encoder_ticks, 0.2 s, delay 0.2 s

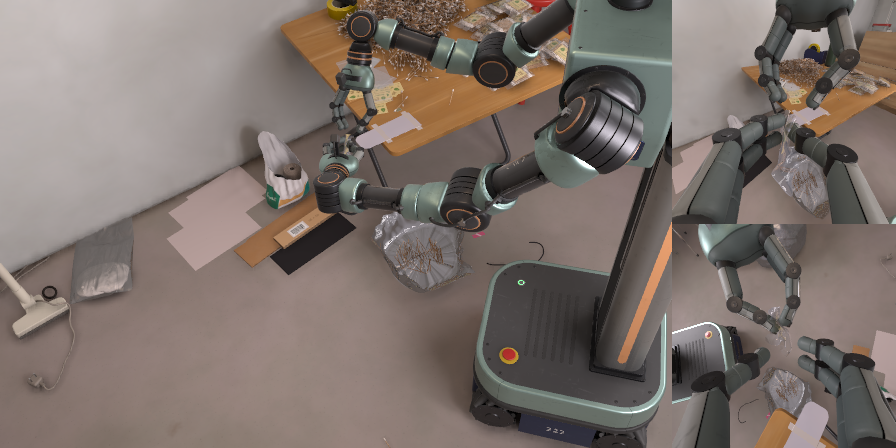R joints 35 3 71 34 -101 21, 601 -139 731, 4 52 -85, 97 -22 -9, 30, tips 0 -24 145, 12 23 147, -12 23 147. L joints 32 -11 47 66 -69 -6, 605 -88 710, 18 -94 -30, -98 -18 0, 0, tips 0 10 146, 12 -7 145, -12 -9 147. Torso joints 575. Camera 146 1086 1853, 27 -61 -75, -95 -29 -10
2443,2081,2852,2439,896,2282,30,0,-24,145,12,23,147,-12,23,147,2408,1924,2578,2800,1259,1978,0,0,10,146,12,-7,145,-12,-9,147,575

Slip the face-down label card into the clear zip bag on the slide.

2449,2063,2805,2421,934,2264,30,0,-24,145,12,23,147,-12,23,147,2408,1924,2578,2801,1259,1978,0,0,9,146,12,-6,145,-12,-8,146,575
